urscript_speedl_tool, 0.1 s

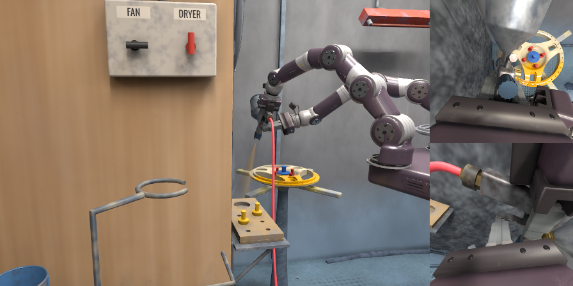R 226 215 1469, -97 25 -2, -18 -64 75, 0. L 223 183 1515, -17 86 47, 98 17 5, 27. Base. Camera 473, 0 19 98, 100 0 0

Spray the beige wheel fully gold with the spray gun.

speedl(in_tool([-0.054, 0.015, -0.061, -0.06, -0.13, -0.04]), a=5) # right
rq_move(254) # right
speedl(in_tool([0.040, 0.058, 0.016, -0.05, 0.07, -0.04]), a=5) # left
rq_move(255) # left
set_base([0.000, 0.000, 0.00])
